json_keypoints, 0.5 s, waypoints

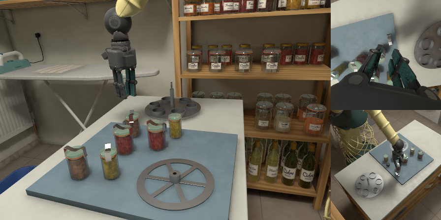R 810 -306 170, 1 0 -100, -70 -71 -1, 27. Base. Camera 614 481 410, 7 -93 -37, -100 -6 -6
{"arm": {"points": [809.3, -306.1, 290.1, 826.4, -289.0, 170.3, 793.7, -322.3, 170.0]}, "base": [0.0, 0.0, 0.000]}

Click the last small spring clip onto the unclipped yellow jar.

{"arm": {"points": [820.5, -322.7, 286.1, 830.5, -301.7, 166.1, 811.5, -344.3, 166.2]}, "base": [0.7, 0.0, 0.001]}
